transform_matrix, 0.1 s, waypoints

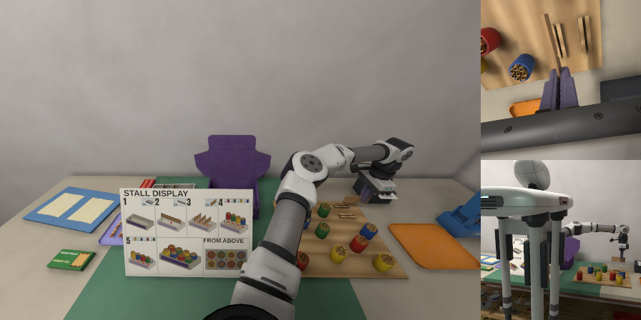R 690 -490 986, 0 1 -100, 100 -1 0, 2. Base. Camera 258 -1 1482, 81 0 -58, 0 -100 0
matrix: 0.009 1.000 -0.003 0.690 1.000 -0.009 0.009 -0.490 0.009 -0.003 -1.000 0.986; gripper: 0.002
base: 0.000 0.000 0.000

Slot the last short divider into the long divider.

matrix: 0.009 1.000 0.004 0.690 1.000 -0.009 0.008 -0.489 0.008 0.004 -1.000 0.988; gripper: 0.000
base: 0.000 0.006 0.000
